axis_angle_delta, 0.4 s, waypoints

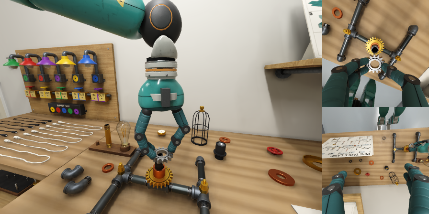R 461 -212 481, 0 0 -100, 0 100 0, 126, tips 0 -75 146, 12 74 147, -12 74 147. L 427 78 161, 0 -2 -100, 42 -91 1, 27, tips 0 21 145, 12 -22 146, -12 -23 147. Base. Head 14 15. Camera 199 23 313, 94 24 -25, 25 -97 0

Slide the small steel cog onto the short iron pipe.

right position: 0.0 0.0 0.0
left position: 1.6 0.9 -0.8; rotation: 0.93 0.37 0.03 0.5; gripper: 1.3; thumb: 0.0 -1.4 -0.5; index: 0.0 1.1 -0.3; middle: 0.0 1.2 -0.3
base: 0.0 0.0 0.0
